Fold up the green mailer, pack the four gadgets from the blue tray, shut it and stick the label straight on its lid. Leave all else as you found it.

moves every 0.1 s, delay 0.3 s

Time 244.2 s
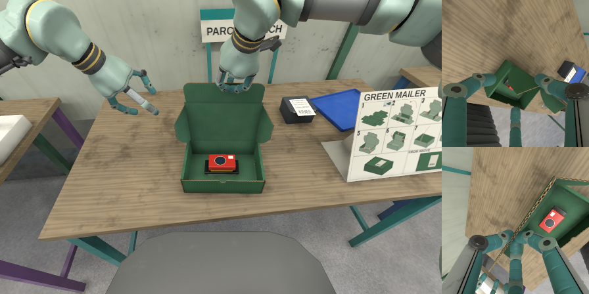C548 R505569364484589542495542409000t500489647i505504646m495504646e581518311 L448579357537588530522460589069t500543647i537479647m463479646e377544292 E500548

R501518484512501501500
R501521486
R501524488
R501525490
R501526491499501499500
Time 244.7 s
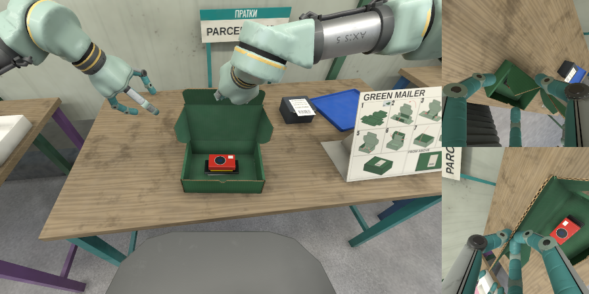C548 R505572358484570569493569428000t500487647i505502645m495502645e583518311 L448579358537588530522460589069t500543647i537479647m463479646e377544293 E500548

R501524493
R501519495
hold
hold
Rt500518490
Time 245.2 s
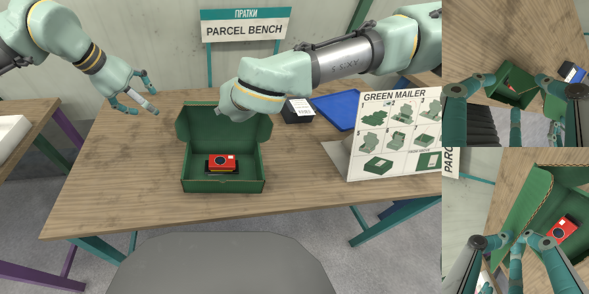C548 R505579353484568571492571430000t500490646i506503645m496504645e582521312 L448579358537588530522460589069t500543647i537479647m463479646e378544293 E500548

hold
hold
R501509498495500499500t500509496i488493493m511492493
R501513497492500499500t500500501i499500500m501500500
R501519496490500499500t500498500i501500500m499500500
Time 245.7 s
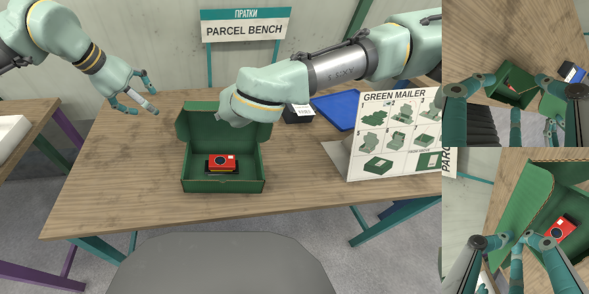C548 R505581353484568571492571430000t500490645i506504646m496505646e582522313 L448579358537588530522460589069t500543647i537479647m463479646e377544293 E500548

R500522496489500499500t500497500i502501499m498500499e501514505
R500524496489499499500t500497499i502501498m497499498e501514505
R501524497489499500500t500494500i508504499m490502499
R501522498489499500500t500485499i517508498m480507499
R501520499489500500500t500478499i523512499m476511500
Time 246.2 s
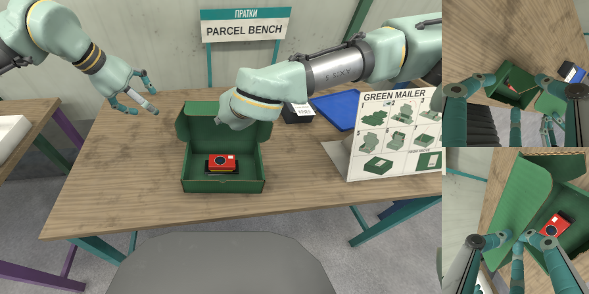C548 R505585352485573566493566425008t500485646i509506647m494509647e582524314 L448579358537588530522460589069t500543647i537479647m463479646e377544293 E500548

R502514499489500499500t500469498i522512500m477512501
R502508497488500499500t500473498i514508501m485508501
R502494493488499499500t500481498
R502480489489499500500 L503496501
R502468490490499500500t500499500m499500500 L515487512499500500500
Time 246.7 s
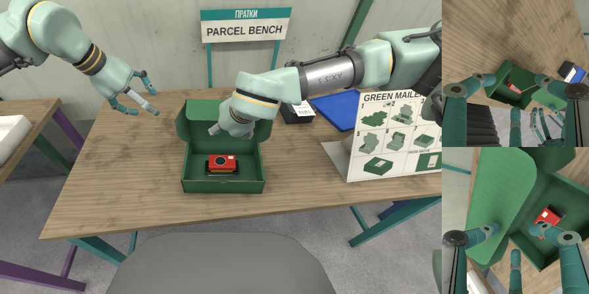C548 R504593350484581556494556417058t500459645i531518646m470518646e583529315 L448579357537588530522460589069t500543647i537479647m463479646e378545292 E500548

R502463493490500500500t500504502 L528476523499500499500
R502464500488500500500t500507502 L540471530
R502467506487499500500t500508502 L544473531499500499500
R501469510487499500500t500508502 L544480526
R502471510488498500500t500507501 L542488519500500500500
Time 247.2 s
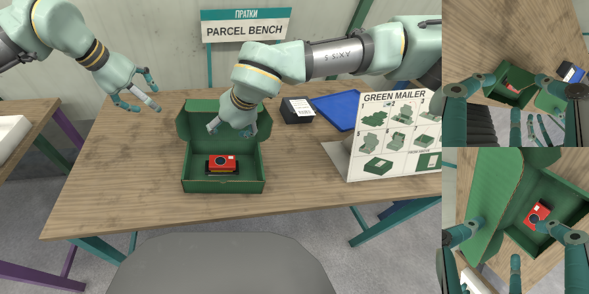C548 R505589347484588546495545411080t500441644i537522646m463522646e584525313 L450578359537588529522461589069t500543647i537479647m463479646e381543295 E500548

R506474508491498501500t500507501 L539496511501500501500
R513478505495497501500t500505500 L536502505502500501500
R522480505498496502500 L526504502502500501500
R529480507500495502500 L516503500
R535479511501493503500
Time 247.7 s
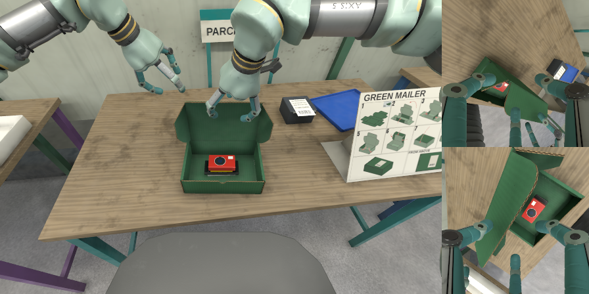C548 R505576350483594529497529404072t500454647i537522646m463521646e582520311 L467570370538588528522462590069t500543647i537479647m463479646e395538306 E500548

R537479516502492503500
R536482521503490504500
R535486526504490505500
R533494530505488506500
R531503534506487506500
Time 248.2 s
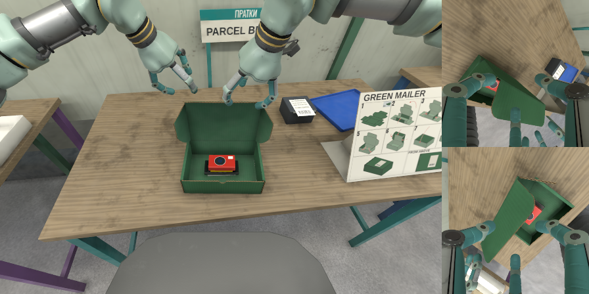C548 R514569353479594527502528404070t500457647i537522646m463521646e591519307 L473571371537588530522461589069t500543647i537479647m463479646e399538309 E500548

R524513532507487505500
R517520528507489504500
R509517518506493503500
R504510509504496502500
hold
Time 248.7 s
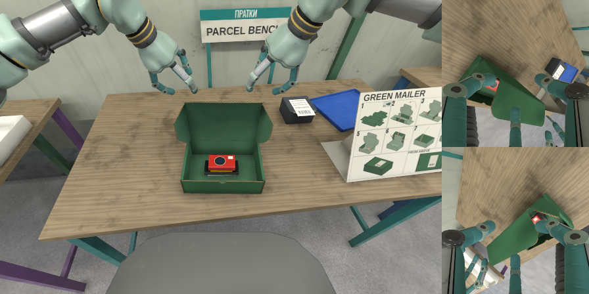C548 R527567365468590528515534407070t500457647i537522646m463521646e600525304 L473571371537588530522460589069t500543647i537479647m463479646e399538309 E500548

hold
hold
hold
R500504493 L500504493
R500509487 L500509487
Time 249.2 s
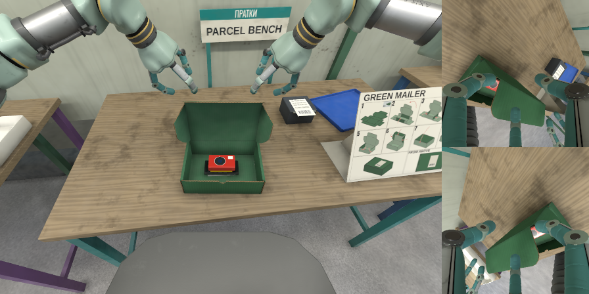C548 R529571370463588531520540410070t500457647i537522646m463521646e603530304 L473571371537588530522461589069t500543647i537479647m463479646e399538309 E500548

R500514482 L500514482
R499517481 L500516481
R499519484500500499500 L500519483501500501500
R498522487501500498500 L501522487
R497524490503500497500 L502524490503500503500
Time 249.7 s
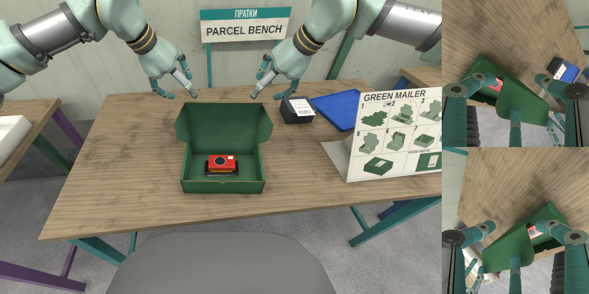C548 R529574367463588531520540410070t500457647i537522646m463521646e604531303 L473574367537588530522461589069t500543647i537479647m463479646e398539308 E500548

R496524492503501497500 L503525492503499503500
R496522493499504498500 L504522493499497502500
R495518495493507500500e491504507 L505518495493493500500
R495515496486511503500m500502501 L505515496486489498500m500499501
R495513497482514505500 L505513497482486496500m500498501
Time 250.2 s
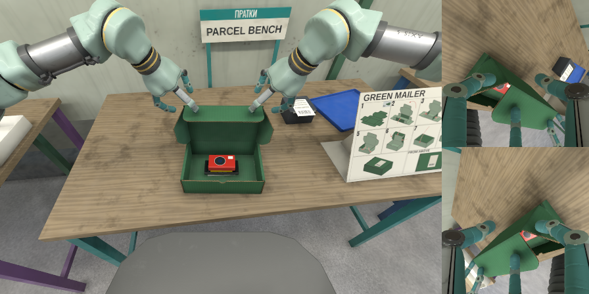C548 R529583363466588533521541411070t500457647i537522646m463520646e607535303 L474583363535588532523459588069t500543647i537479647m463479646e395544307 E500548

R495512498479516506500 L505511497480484494500
R495511497478517506500 L506510497479483494500
R495510497478517506500m499501500 L505510497478483494500
R494511497478517506500i499500500 L505510497478483494500
R494511496480516506500 L505511496479485494500m499501500
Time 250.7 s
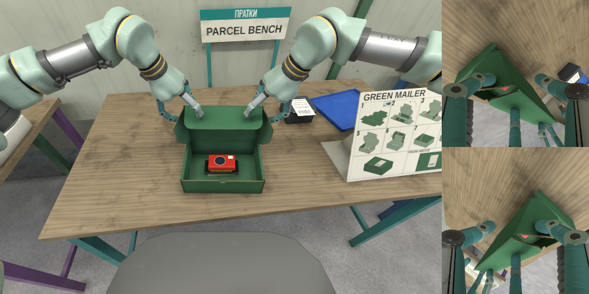C548 R527588361466592521505524403070t500457647i538521646m463522647e604536305 L476588362535592520507476597070t500543647i537479647m463478647e398547310 E500548

R494511494481513505500i499501500m500499500 L505511495481487495500i499499500
R495510489487506502500m500498500 L505511489487494498500m499502500
R495510483492499499500m500497500 L504510483493501502500i499498500
R496510478498493496500i498501500 L503510478498507504500
R496510476501490495500 L503511476501509506500m501502500
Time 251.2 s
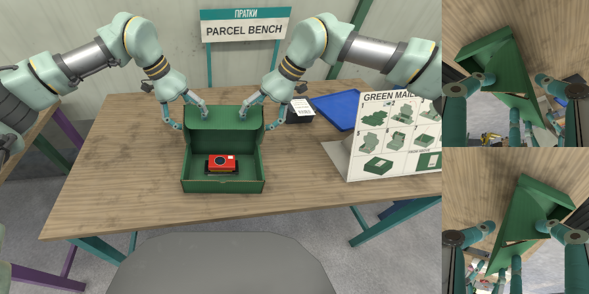C548 R525593359461592503484496401071t500457647i538521646m462524646e600540309 L477592360540592502487504599071t500543647i538479647m462477647e402550312 E500548

R497511476503490494500 L502511475503510506500
R497512476504490494500m502498500 L503513476505510506500t500500499i498499500
R497514477506490494500 L502514477506511506500m502502500
R497515478507490494500 L502516477507510506500i499500500
R497516478509490494500 L502516478508510506500i499501500
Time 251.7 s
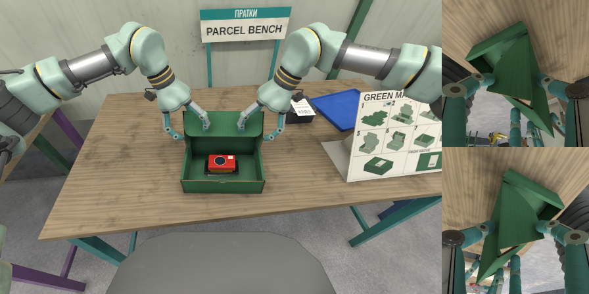C548 R524596352465593497492494401071t500457647i537522646m461522646e599541309 L478596353535594497493506600072t500543647i538478647m461478647e403551312 E500548

R498517479510491494500 L502517479510509506500i498502500m502502499
R498519480511491494500t500502500m502498500 L502519480511509506500t500495500i494504499m506504499
R498520481512492494500i498499500 L501520481513508506500t500493499i492505498m508505498
R498522482514492493500t500505499i494496499m506496499 L501522482514508506500i494504499m507505499
R498522484515493493500t500506499i493495499m508495499 L501523483515507506500t500496499i497502499m504505499
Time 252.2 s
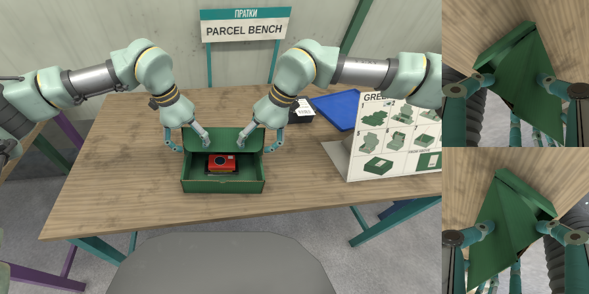C548 R523603344473596503505505400072t500456647i537522646m462522647e601541308 L479603345527596503508495600072t500545646i537478647m462478647e401552311 E500548

R499523485516493493500i494496499m506496499 L502524485516507506500t500498500i499500500m501504500
R499524486517494494500t500502500i498499500m502497499 L501524486517506506500t500500501i501499500m499503500
R499524487519494494500i501501500m500497499 L501525488518506506500m498502500
R500524488518495495500t500499501m499497500 L500524489518505505500t500500501i501499500m498501500
R502517491509495500500i502501500m499498500 L498517491509505500500i501499500
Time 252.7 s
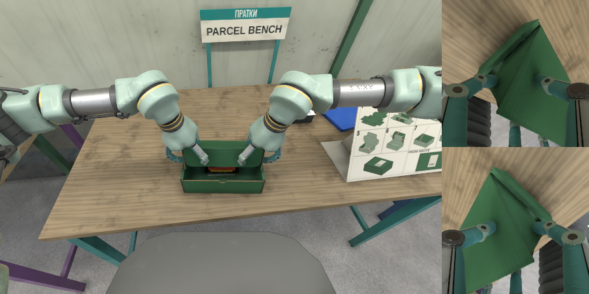C548 R523612339481596520516523404064t500459646i533519646m465522646e601542308 L479612339520596520518477595065t500542646i534480646m466479646e399555310 E500548

R505509493498494506500 L495509493499506494500t500501500
R508501495489494512500m499498500e527509482 L492501495489507489500i501500500m500501500
R510499495486493514500t500501500i501500500m500498500e530509479 L491498495485507487500
R510500494487495512500t500501500e527509481 L490500494487505488500t500495500i498502500m503503500
R510503492491496509500t500504499i498499500m504496499 L491503492491503491500t500492499i493504499m507506499
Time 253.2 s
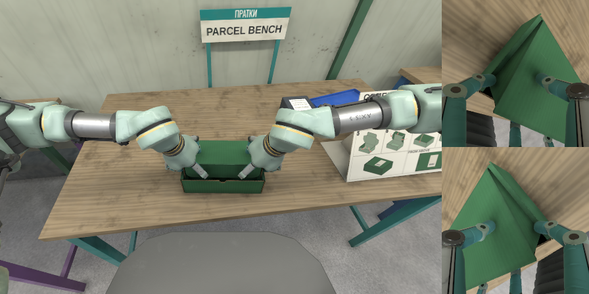C548 R524618335480593532524536410069t500456647i535521646m463522647e602546308 L478619336521593532526464590071t500544647i536478646m462478647e398559309 E500548

R508507490t500507499i495497499m507494499 L492508490
R506510489t500507499i494497499 L494511488t500492499i494504499m507505499
R503512488m505498499 L496512489i497502500m504504499
R501512489t500504500i498499500m503499500 L498513489i499500501m503501500
R500513490t500501500i503502501m499501500 L500514490t500502500i505495502m497498500
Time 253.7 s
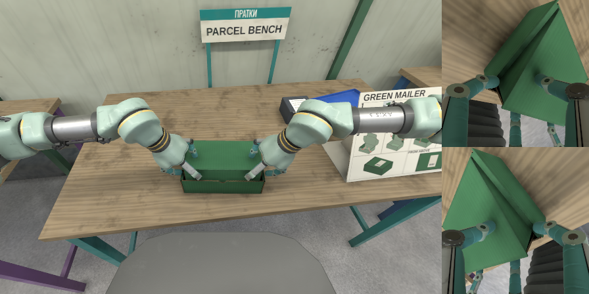C548 R527620332466592518525527407064t500458646i533519646m466519646e611550301 L475620333534592517527473592061t500541646i531482645m467481646e388563302 E500548

R500513491t500497500i507504501m494504501 L501516490t500504501i509491504m495497501
R500513494t500497500i508505501 L502517492t500506501i515487505m493496501
R500511496t500498500i504503500 L503518493i516480506
R500508498i501501500 L503517495i518476508
Li521471509m499499500
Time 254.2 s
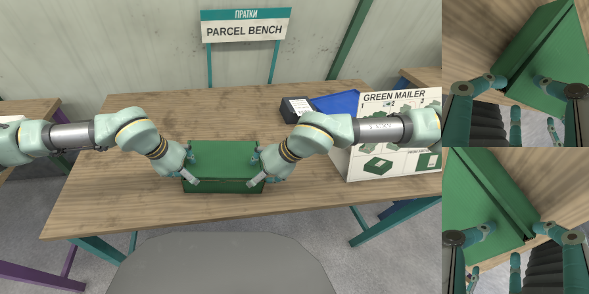C548 R527624329466592518525527407063t500458646i533519646m467519646e613553300 L474622331534592518527472592054t500539646i527493641m467481646e387565301 E500548

Li524468509
Rt500502500 Li527465509
Rt500503500 Li529462508
Li530460507
Rt500504500 Li531459506
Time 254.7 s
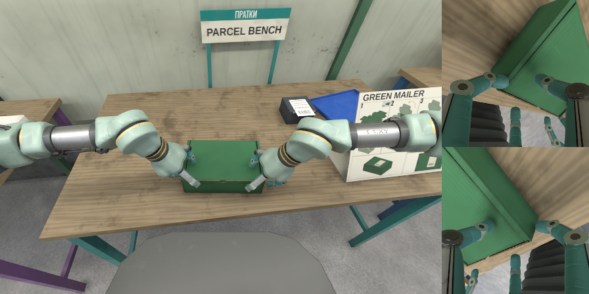C548 R527627329466592518525527407072t500455646i537522646m463522647e613555301 L474623331533592519527471592059t500543647i527496639m463479647e387566301 E500548

Li531458505
R500499499t500505500i497498500m503498500 L502515494t500495500i511476510m504502500
R502493499t500512500i490494500m510494500 L500510494t500488500i503487508m511506500
R504485499t500512500i490494500m510494500 L498502494i501490508
R508475499t500513500i490494500m510494500 L497489495t500494500i501489508m505503500
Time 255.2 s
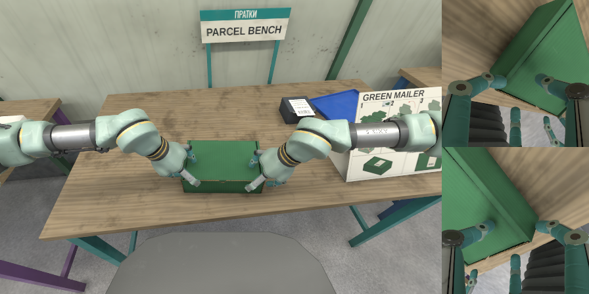C548 R527627329466592518525528407071t500456647i537522646m463522647e613555301 L474623331533592520528471592060t500543647i528493640m463479647e387565302 E500548

R513465498498502499500t500503500i499499500m501499500 L494477495497499498500t500498499i502488506m503502499
R524459485491508494500t500506497i490494496m509494496 L491475493494490498500t500499500i505492505m501501500
R534456470483515488500t500519493i476486489m523486489e507458490 L488477492491480499500i502494502m501501500
R543455457477521482500t500525490i470483484m529483484 L486483489487471499500i500498501e496492497
R545457453475523479500t500499503i504502504m496503504 L485487489484466500500e496492498
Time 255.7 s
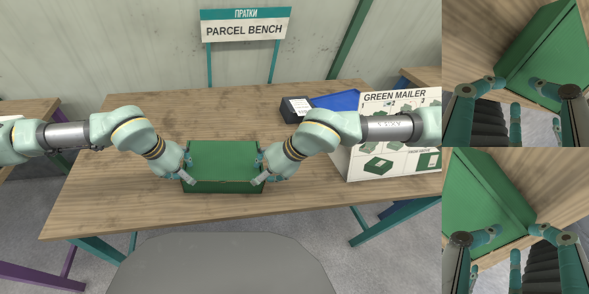C548 R529622328466592517525527407046t500469647i527516647m474515647e615552298 L473621329533593517527474593044t500531647i525489645m472484647e386564300 E500548

R535467463481519483500 L485489488484464500500
R521480477 L486489488484463500500
R509491489494505495500 L486490487484462501500
R503497496 L486489488485462502500
Rt500499500 L486489488485461502500
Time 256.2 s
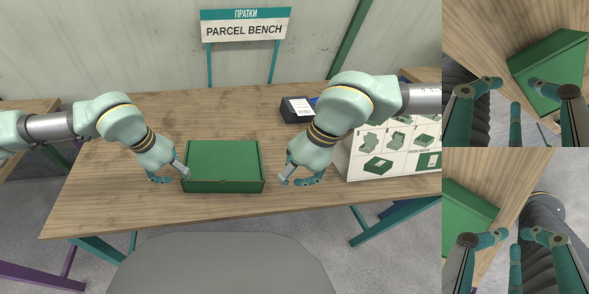C548 R545605314488599498503498400027t500477646i518510645m482510645e618536294 L467614325529595512489491599045t500531647i526485647m473485647e383560298 E500548

L486489487486461503500
L486489487487461503500
L486490487487461504500
L486489487488461504500
L486489487488461505500
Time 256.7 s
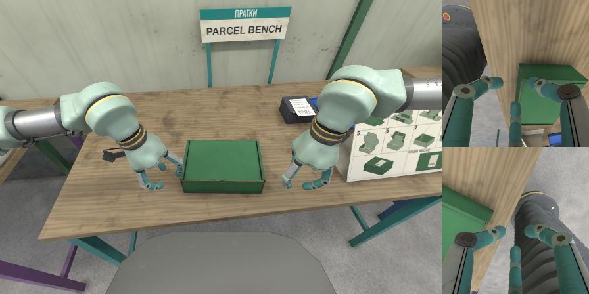C548 R546604312491599494500494400034t500475647i522512647m478513647e617534293 L461610321522597506442508581045t500531647i526485647m473485647e382559297 E500548

L486489487489461505500
L486489488490461506500
L486490488490461506500
L486490488491463507500
L490492491493472505500
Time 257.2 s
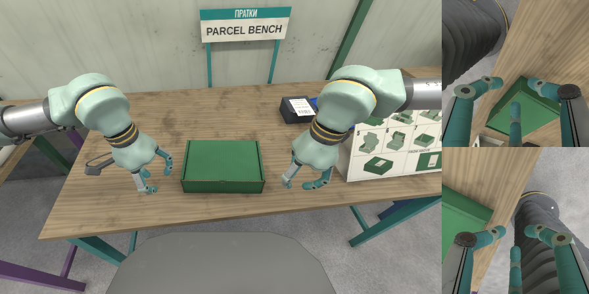C548 R546604312491599494500494400034t500474647i522512647m478513647e617534293 L456607316515599500412514545045t500531647i526485647m473485647e381558296 E500548

L494495494
hold
hold
hold
hold
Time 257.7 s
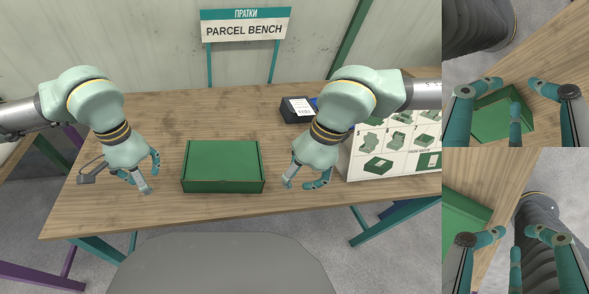C548 R546604312491599494500494400034t500474647i522512647m478513647e617534293 L452604313509599495400509502045t500531647i526485647m473485647e380558296 E500548

B500497500
B500489499
B500476498
B500463496
B501452495
B501444493
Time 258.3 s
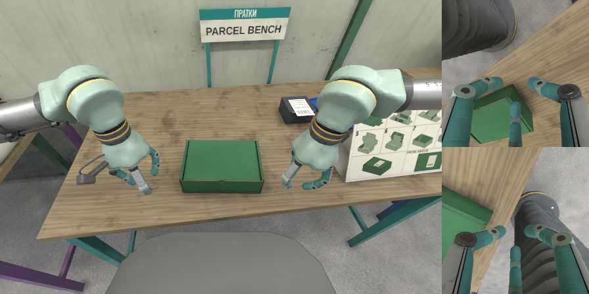C548 R547604312491599494500494400034t500474647i522512647m478513647e618534294 L452604313510599494400510500045t500531647i526485647m473485647e381558295 E500548

B500437493
B500434493
B500433493
B501435493
B500440494
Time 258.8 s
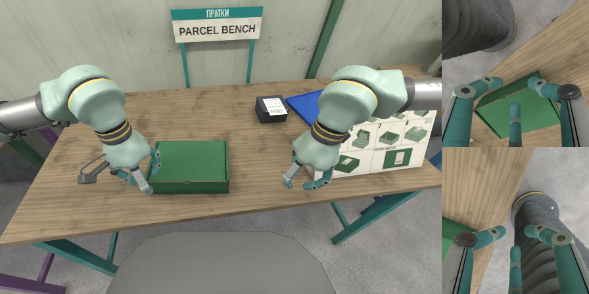C548 R547604312491599494500494400034t500474647i522512647m478513647e618534293 L452604313509599494400509500045t500531647i526485647m473485647e381558296 E500548

B501447495
B500457495
B500468496
B500481498
hold
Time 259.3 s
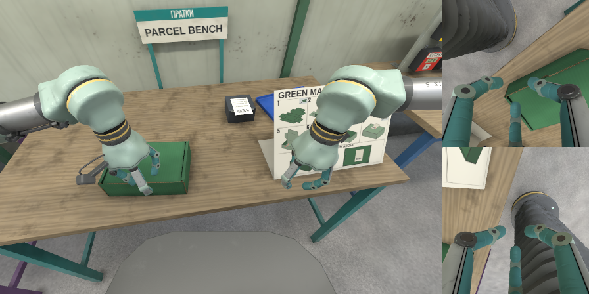C548 R546604312490599494500494400034t500474647i522512647m478513647e614534294 L451604313509599494400509500045t500531647i526485647m473485647e376558295 E500548

hold
hold
hold
hold
hold
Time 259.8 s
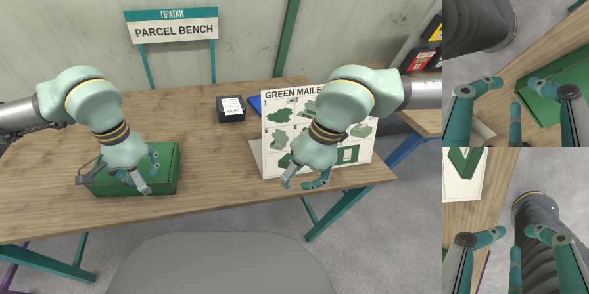C548 R546604312491599494500494400034t500474647i522512647m478513647e617534294 L451604313509599494400509500045t500531647i526485647m473485647e379558295 E500548

hold
hold
hold
L508501513506511497500
L517503527512521495500
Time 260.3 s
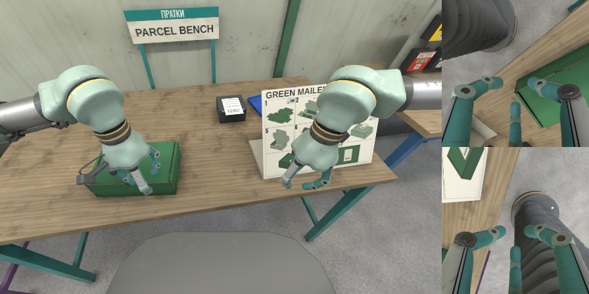C548 R546604312491599494500494400034t500474647i522512647m478513647e617534293 L451604313509599494400509500045t500531647i526485647m473485647e380558296 E500548

L525505540517531493500
L529506545520535493500
L529506546522536494500
L529506546523536495500
L529505546524535497500
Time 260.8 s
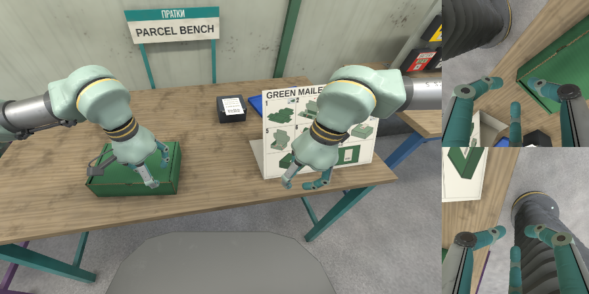C548 R546604312491599494500494400034t500474647i522512647m478513647e617534294 L456605321514599503403513522045t500531647i526485647m473485647e382558297 E500548

L529506547525535498500
L529506547525534500500
L529506547526534501500
L529506546527533503500
L529506546528532504500
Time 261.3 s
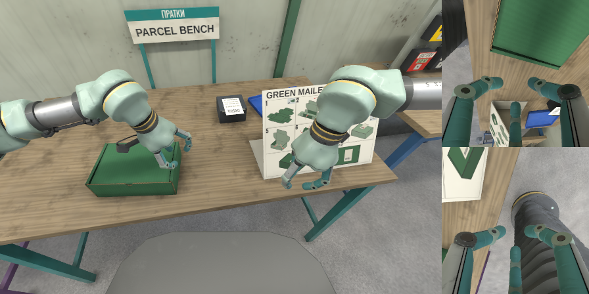C548 R546604312491599494500494400034t500474647i522512647m478513647e617534293 L468608340525594523425504566045t500531647i526485647m473485647e387561301 E500548

L529507546529531505500
L529506546529530506500
L529506547530529508500e520511511
L529506547531528509500e523510512
L529507547532527510500
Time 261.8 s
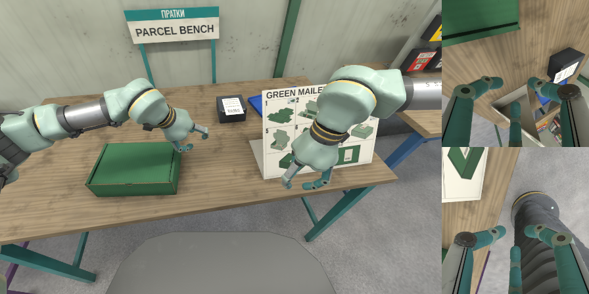C548 R546604312491599494500494400034t500474647i522512647m478513647e617534293 L479611358536584541460474588045t500531647i526485647m473485647e393565305 E500548

L529507546532526511500
L529507546533525513500
L529507546533524514500
L529507547534522515500
L528507544532520514500
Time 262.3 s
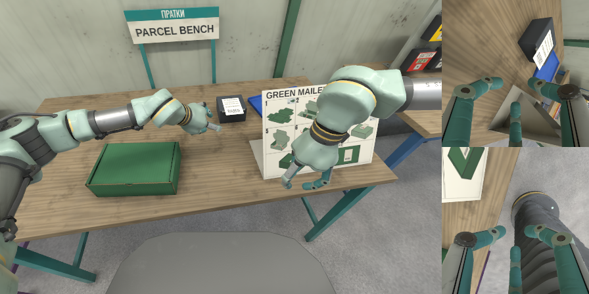C548 R546604312491599494500494400034t500474647i522512647m478513647e617534293 L490613375544570556494440580045t500531647i526485647m473485647e401569310 E500548

L520504532524514511500
L512502518515508506500
hold
L500499501
hold
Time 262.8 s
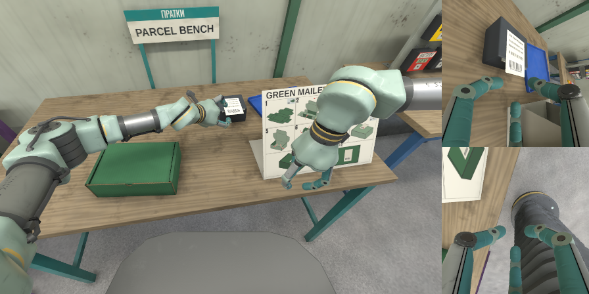C548 R546604312491599494500494400034t500474647i522512647m478513647e617534293 L501616393551553568526415546045t500531647i526485647m473485647e413575313 E500548

hold
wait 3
L499497499
hold
hold
hold
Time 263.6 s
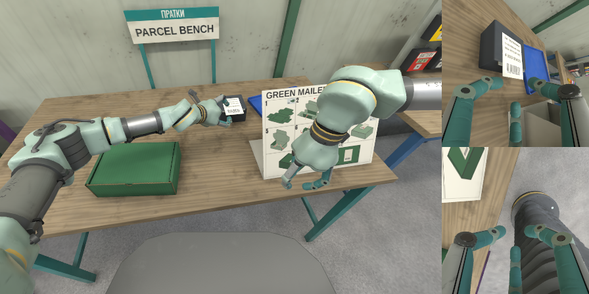C548 R546604312491599494500494400034t500474647i522512647m478513647e617534293 L502616395551550570529413540045t500531647i526485647m473485647e414576314 E500548

L499499498
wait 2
L502506502t500494500i495503500m505502500
L505513507e514504504
L508520510t500494500i495503500m505503500
L509523512t500494500i495503500m505503500
L510524512t500494500i495503500m504503500
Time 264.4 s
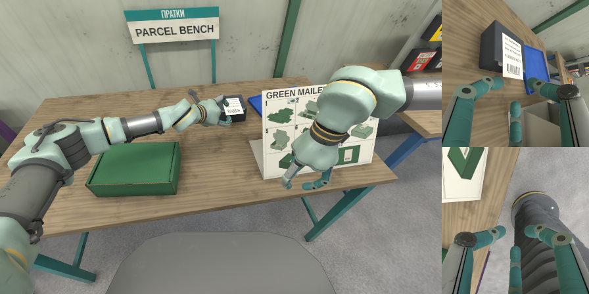C548 R546604312491599494500494400034t500474647i522512647m478513647e617534293 L502616395551550570529413540043t500529647i525485647m474485647e414576314 E500548

L510523512t500494500i495503500m505503500
L510518513t500494500i495503500m505503500
L510511514t500494500i495503500m505503500
L511505514t500494500i495503500m505503500
L511501514t500494500i495503500m505503500
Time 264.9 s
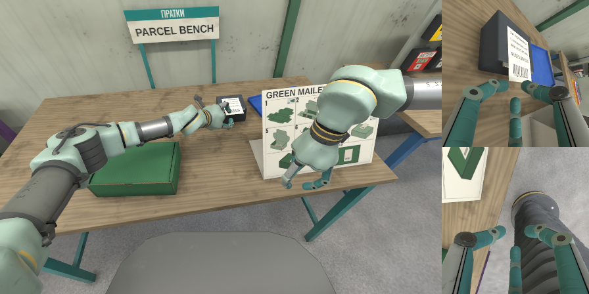C548 R546604312491599494500494400034t500474647i522512647m478513647e617534293 L505624400552550570529413540024t500519647i518490647m482489647e421580315 E500548

L512499515t500494500i495503500m505503500
L511498514t500496500i494503500m505503500
L508499510t500500499i494503499m505503499
L504499506t500498499i498501499m501502500
Lt500493497i493506495m505506497
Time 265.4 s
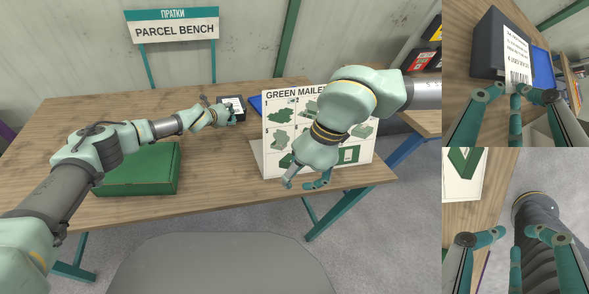C548 R546604312491599494500494400034t500474647i522512647m478513647e617534293 L510628407552550570529413540006t500509647i510494647m490494647e430580317 E500548

Lt500488494i488509491m511509493
Lt500491496i490508493m509508494
Lt500495498i495506496m505506497
L500499500
L500498500
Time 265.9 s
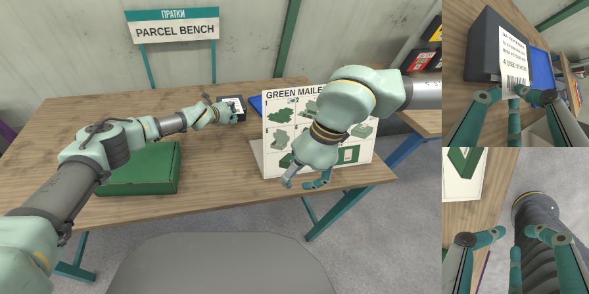C548 R546604313491599494500494400034t500474647i522512647m478513647e617534294 L512627409552550570529413540001t500507646i506494646m493493646e435579318 E500548

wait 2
L500494500
L500490500
L500485500
L500482500
L500476499t500495498i494508495m506505496
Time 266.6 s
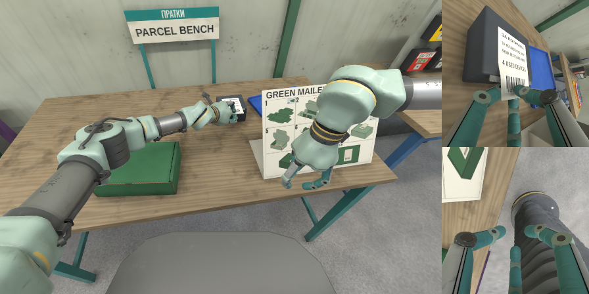C548 R546604312491599494500494400034t500474647i522512647m478513647e617534294 L512627409552550570529413540001t500506645i506493646m493493646e435579318 E500548

L500469498t500494497i493509494m507505495e497478506
L500464498i492509494m508506495
L499461497t500492496i491509493m509506494
L498462497i490509493m510507494
L499462497t500490495i489510492m511507493
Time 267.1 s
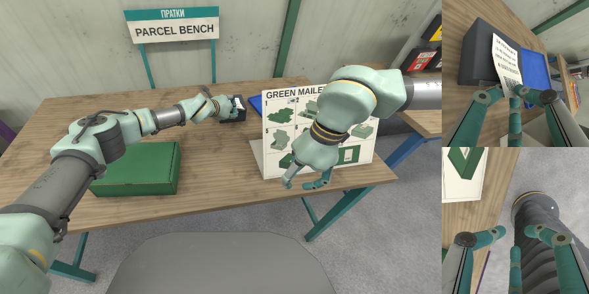C548 R546604312491599494500494400034t500474647i522512647m478513647e617534293 L512619409552550570529413540000t500506646i505493646m493495646e433575318 E500548

L499459498t500489494i488510491m512508492
L499460498i487511490m513508491
L499468498t500488493i486511490
hold
hold
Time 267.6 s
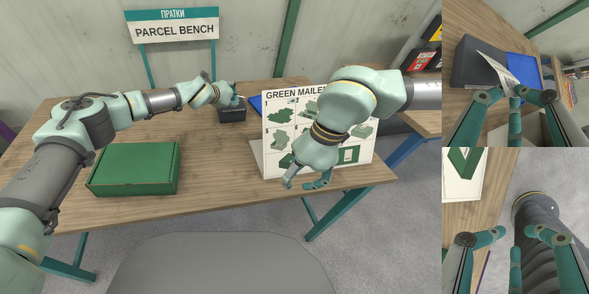C548 R546604312491599494500494400034t500474647i522512647m478513647e617534293 L512605409551550570529413540000t500506646i505494646m493495646e430565320 E500548

Lm514509491
hold
hold
hold
hold
